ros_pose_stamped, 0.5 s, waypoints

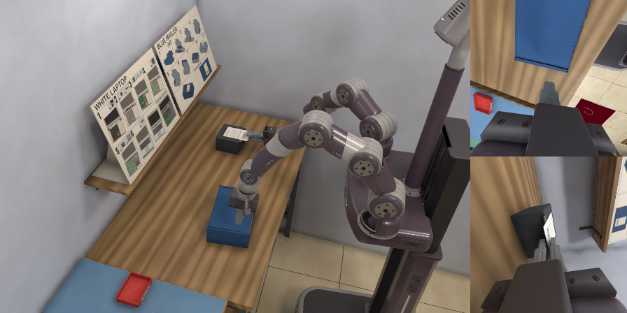R 550 -475 875, 98 -14 -15, 14 -3 99, 11. L 506 136 961, 13 0 -99, -99 -1 -13, 0. Base. Camera 378 1297 2174, 10 -77 -62, -99 -16 4
right_pose: {position: {x: 0.5498, y: -0.4747, z: 0.8753}, orientation: {x: 0.574, y: 0.494, z: 0.429, w: 0.492}}
right_gripper: {position: 0.0107}
left_pose: {position: {x: 0.5056, y: 0.1358, z: 0.9614}, orientation: {x: -0.710, y: 0.701, z: -0.048, w: 0.047}}
left_gripper: {position: 0.0000}
base: {forward: 0.0000, left: 0.0000, turn_left: 0.000}

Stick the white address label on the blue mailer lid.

right_pose: {position: {x: 0.5476, y: -0.4742, z: 0.8841}, orientation: {x: 0.574, y: 0.494, z: 0.429, w: 0.493}}
right_gripper: {position: 0.0003}
left_pose: {position: {x: 0.5062, y: 0.1354, z: 0.9616}, orientation: {x: -0.710, y: 0.701, z: -0.048, w: 0.046}}
left_gripper: {position: 0.0003}
